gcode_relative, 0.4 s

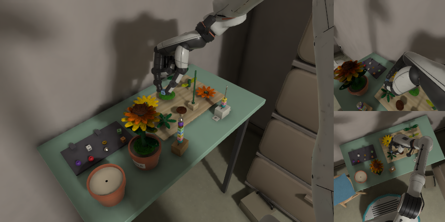R 611 -193 942, -18 46 -87, 93 37 0, 0, tips 22 50 176, 23 81 178, 9 63 90, -15 61 80, -32 59 72. Base. Camera 156 181 1368, 57 -48 -67, -65 -76 -2

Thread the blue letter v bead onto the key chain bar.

G91 G1 X-36.9 Y-85.9 Z18.1 A0.3 B-0.5 C-6.7 S0.0
